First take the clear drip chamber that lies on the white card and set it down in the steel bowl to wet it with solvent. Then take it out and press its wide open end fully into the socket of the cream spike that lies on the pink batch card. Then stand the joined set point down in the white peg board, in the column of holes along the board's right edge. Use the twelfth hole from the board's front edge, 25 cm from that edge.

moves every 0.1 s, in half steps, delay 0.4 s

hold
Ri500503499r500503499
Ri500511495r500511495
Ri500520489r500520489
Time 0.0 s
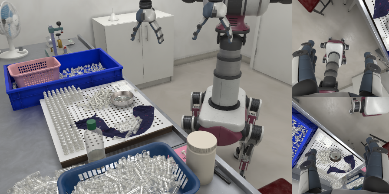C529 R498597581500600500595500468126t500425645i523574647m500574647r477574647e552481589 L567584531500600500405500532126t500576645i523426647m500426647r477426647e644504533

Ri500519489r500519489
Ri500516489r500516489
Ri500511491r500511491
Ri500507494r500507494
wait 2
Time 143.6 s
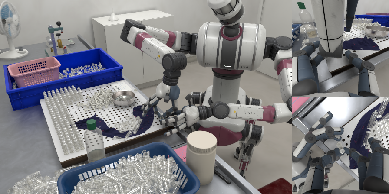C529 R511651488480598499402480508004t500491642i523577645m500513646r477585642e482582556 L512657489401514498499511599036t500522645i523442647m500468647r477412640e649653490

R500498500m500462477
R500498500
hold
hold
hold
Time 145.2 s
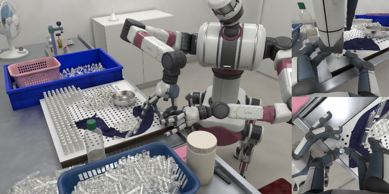C529 R511649488480598499402481508004t500491642i523577645m500513646r477585642e482581556 L512657489401514498499511599036t500522645i523442647m500468647r477412640e649653490

hold
R500498500
hold
hold
hold
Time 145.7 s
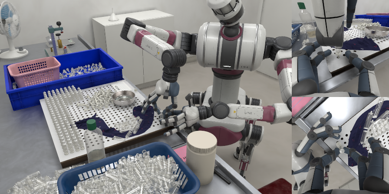C529 R511647488481598499402481508004t500491642i523577645m500513646r477585642e482580557 L512657489401514498499511599036t500522645i523442647m500468647r477412640e649653490

R500496500
R500488500
R500480500
R500476500e500494504
R500472500500494500500e498498504
R500468498500486500500
R498466500500476500500
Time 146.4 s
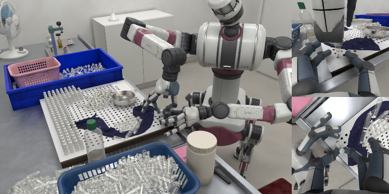C529 R511646488481598499402481508004t500491642i523577645m500513646r477585642e483580557 L512657489401514498499511599036t500522645i523442647m500468647r477412640e649653490

R496466500500470500500
R492468501500466500500
R490470501500464500500e486508516
R490478501500464500500e481524510
R490486501500468500500
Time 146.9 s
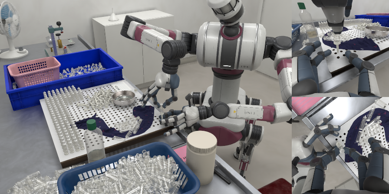C529 R511638488481598497402481499004t500491642i523577645m500513646r477585642e482578558 L512657489401514498499511599036t500522645i523442647m500468647r477412640e649652490

R494492501500480500500
R498496500500492500500
R500500500
hold
hold
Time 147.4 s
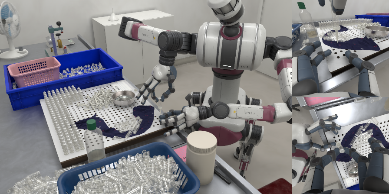C529 R509632488483598491407481469004t500491642i523577645m500513646r477585642e479580562 L512658489401514498499511599036t500522645i523442647m500468647r477412640e649652490

hold
hold
R489500509500490500500
R476500521500480500500
R463498530502470498500
R457498533502464498500 L500498500
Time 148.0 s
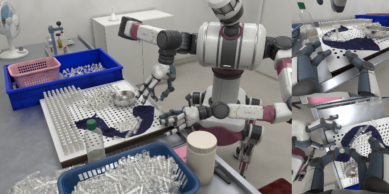C529 R508631488483598491408481466004t500491642i523577645m500513646r477585642e479579562 L512657489401514498499511599036t500522645i523442647m500468647r477412640e649652490

R456500535502462500500 L504490500502500498500
R456500537502462500500e469526550 L508482501501498494500
R456498537502462500500 L510476501499498492500
R454500537502460500500 L512474501499500490500
R454498537502460500500e476532551 L518472500501500490500
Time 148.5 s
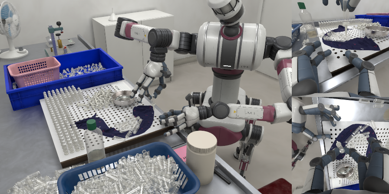C529 R501631494486598488418482446004t500491642i523577645m500513646r477585642e474582571 L512657489401514498499510599036t500522645i523442647m500468647r477412640e650652490

R456498537504462500500e477540545 L526472501501498488500
R454500537504462500500 L532476500500498486500
R454500535502462500500 L534474500500498484500
R456498537502462500500 L536474500500500484500
R456500537502462500500 L534476500500500482500
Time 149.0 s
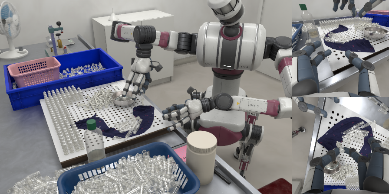C529 R489630504491598485442483420004t500491642i523577645m500513646r477585642e466588584 L516651489402522497499510599036t500522645i523442647m500468647r477412640e652646487

R454500535502462500500 L534478500500498482500
R454498537502460500500 L532476502500498484500
R456498537502460500500 L528480501501500488500
R456500535502462500500 L522484500499500490500
R456500535502462500500 L512492501499500494500
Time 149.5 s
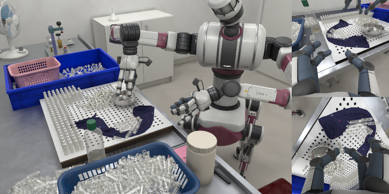C529 R477631514497599485472484405004t500491642i523577645m500513646r477585642e462595596 L525645489407536495499510599036t500522645i523442647m500468647r477412640e658635483

R456500535502462500500
R454500537502460500500 L500500500
R454500535502460502500
R456500537502462502500
R456500535502462502500
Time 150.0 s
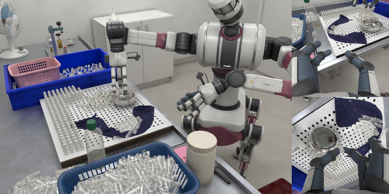C529 R466630523503599486507486401004t500491642i523577645m500513646r477585642e461599605 L531641489410544495499510599036t500522645i523442647m500468647r477412640e661626481

R456502537502462502500
R456502535502460502500
R456502537502460502500
R456502535502462502500
R456502535502462502500
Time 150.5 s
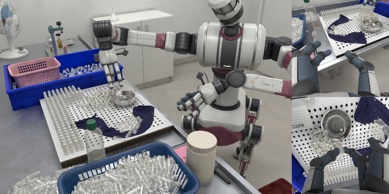C529 R454630533507599489541487410004t500491642i523577645m500513646r477585642e461602612 L531641489410544495499510599036t500522645i523442647m500468647r477412640e661626481

R456502535500462502500
R456502537500460502500
R456502537500460502500
R456502535502462502500
R456502535502462504500
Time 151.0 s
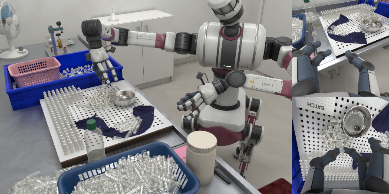C529 R443631542509599493569489429004t500491642i523577645m500513646r477585642e461604615 L531641489410544495499510599036t500522645i523442647m500468647r477412640e661626481

R456500535502462504500
R456500535500462502500
R456502535500460502500
R456504537502460502500
R456510535502462502500
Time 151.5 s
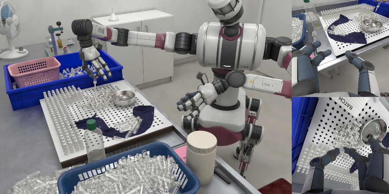C529 R431631552509600497590490457004t500491642i523577645m500513646r477585642e462605617 L531641489410544495499510599036t500522645i523442647m500468647r477412640e661626481

R459518533502464502500
R465528528500470502500
R472534521500474502500
R478536517500480502500
R483532514500484500500
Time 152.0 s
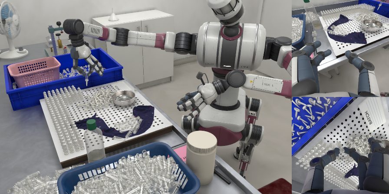C529 R419633561509600501599491490004t500491642i523577645m500513646r477585642e462604617 L531641489410544495499510599036t500522645i523442647m500468647r477412640e661626481

R489518509500490500500
hold
hold
hold
hold
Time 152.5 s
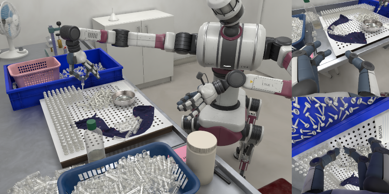C529 R413641566509600503599491510004t500491642i523577645m500513646r477585642e462606619 L531641489410544495499510599036t500522645i523442647m500468647r477412640e661626481

hold
hold
hold
R500498500
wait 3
R499504494
R497508490
R497510490
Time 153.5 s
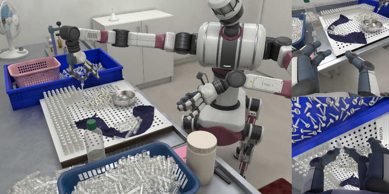C529 R413641566508600503599492511004t500491642i523577645m500513646r477585642e462606619 L531641489410544495499510599036t500522645i523442647m500468647r477412640e661626481

R498508496
R500508500
R498508500
R498506500
hold
hold
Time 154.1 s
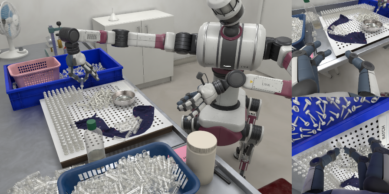C529 R412642565508600503599492511004t500491642i523577645m500513646r477585642e461606617 L531641489410544495499510599036t500522645i523442647m500468647r477412640e661626481

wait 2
R500506500
R498510500
R498514500
R498516500
R498516500
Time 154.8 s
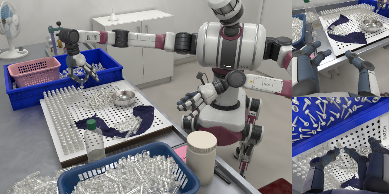C529 R412644565508600503599492511004t500491642i523577645m500513646r477585642e461606618 L531641489410544495499510599036t500522645i523442647m500468647r477412640e661626481

R498516500
R498514500
R498512500
R498510500
R498508500
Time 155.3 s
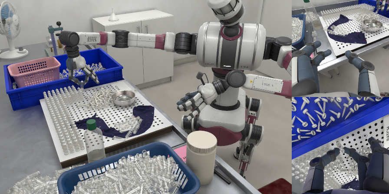C529 R412647565508600503599492511004t500491642i523577645m500513646r477585642e461607618 L531641489410544495499510599036t500522645i523442647m500468647r477412640e661626481

hold
R500502500
hold
hold
hold
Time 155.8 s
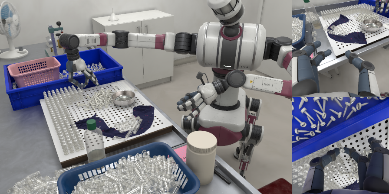C529 R411650565508600503599492511004t500491642i523577645m500513646r477585642e461608618 L531641489410544495499510599036t500522645i523442647m500468647r477412640e661626481

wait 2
Rt500512494m500479491
R500502500t500499500m500499500
Rt500498500m500501500
Rt500498500m500502500
Rt500498500m500502499
Rt500498500i500502499m500502499r500501499
Rt500498500
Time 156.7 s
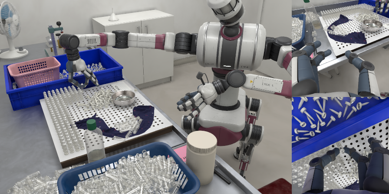C529 R411650565508600503599492511007t500489642i523577645m500514647r477585642e461608618 L531641489410544495499510599036t500522645i523442647m500468647r477412640e661626481

Rt500498501i500507497m500501500r500505497
Rt500497501i500512494r500511493
Rt500496502i500514492r500511492
Rt500496502i500513491r500510492
Ri500511492r500507494
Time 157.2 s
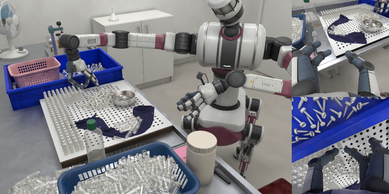C529 R411651565508600503599492511013t500486642i523579644m500517646r477586642e461608619 L531641489410544495499510599036t500522645i523442647m500468647r477412640e661626481

Rt500498501i500508494r500508493
Ri500506496r500507494
Rr500504496
Rt500499500r500503497
Ri500501499r500501499
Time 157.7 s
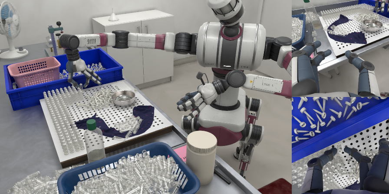C529 R411651565508600503599492511017t500482645i523598633m500517646r477598634e461608619 L531641489410544495499510599036t500522645i523442647m500468647r477412640e661626481

hold
hold
hold
R500498498
R498494498
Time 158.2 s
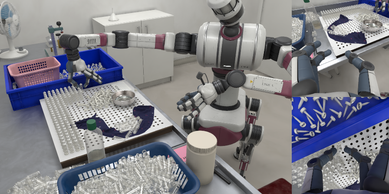C529 R411651565508600503599492511018t500481645i523602629m500517646r477603629e461608619 L531641489410544495499510599036t500522645i523442647m500468647r477412640e661626481

R498488500
R500484500
R500478500
R500474500
R500472500
R502474500
R502480500
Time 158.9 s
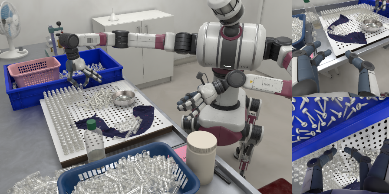C529 R411649565508600503599492511018t500481645i523603629m500517646r477603629e461607618 L531641489410544495499510599036t500522645i523442647m500468647r477412640e661626481

R502486500
hold
R500498500
hold
hold
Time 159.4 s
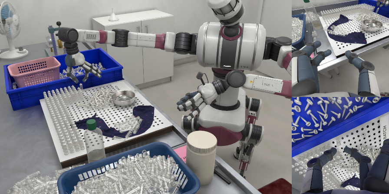C529 R411642565508600503599492511018t500481645i523603629m500517646r477603629e461605617 L531641489410544495499510599036t500522645i523442647m500468647r477412640e661626481

hold
R506482503497500508500
R517462504494500519500
R536448502493500525500
R556444496491500529500
R570448492491500531500
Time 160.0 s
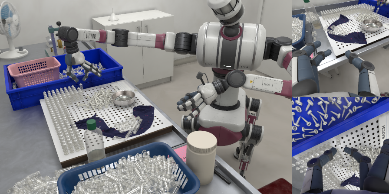C529 R411641565508600503599492511018t500481645i523603629m500517646r477603629e461605616 L531641489410544495499510599036t500522645i523442647m500468647r477412640e661626481

R575452489491500529500e508518537
R567460490493500525500e509504527 Le500496502
R553470492494500519500e506498515
R530486495e503500506
Re500500500
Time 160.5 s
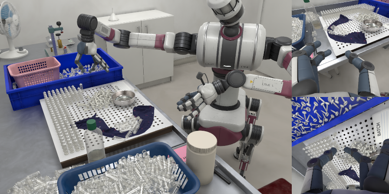C529 R423628564482598495598518510018t500481645i523603629m500517646r477603629e463611627 L531641489410544495499510599036t500522645i523442647m500468647r477412640e661626481

hold
hold
hold
hold
hold
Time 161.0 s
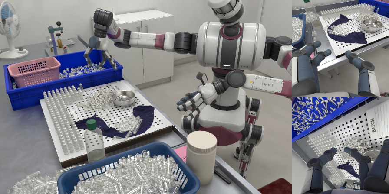C529 R432622563471595492595529509018t500481645i523603629m500517646r477603629e465611631 L531641489410544495499510599036t500522645i523442647m500468647r477412640e661626481

hold
hold
hold
hold
hold
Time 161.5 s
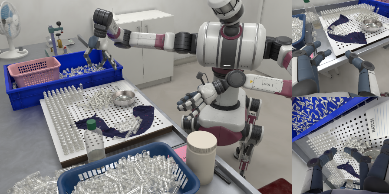C529 R432622563472596492595529509018t500481645i523603629m500517646r477603629e465611631 L531641489410544495499510599036t500522645i523442647m500468647r477412640e661626481

hold
hold
hold
hold
hold
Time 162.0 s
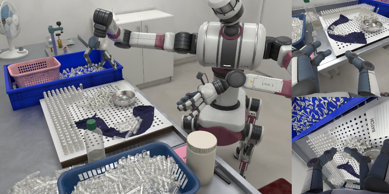C529 R432622563472596492595529510018t500481645i523603629m500517646r477603629e465611631 L531641489410544495499510599036t500522645i523442647m500468647r477412640e661626481

done
